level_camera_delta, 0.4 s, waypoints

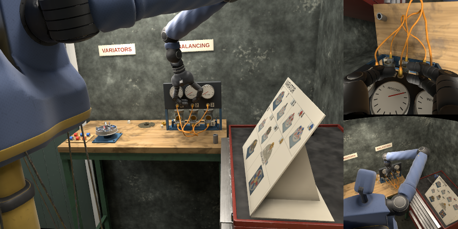R 70 413 1497, 26 95 14, -96 24 15, 24, tips 0 -23 159, 15 22 160, -15 25 160. Base. Camera 579, -2 30 95, 100 7 0

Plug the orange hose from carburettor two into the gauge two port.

R495484493504500499499t500500500i500500500m500498500 B500500500
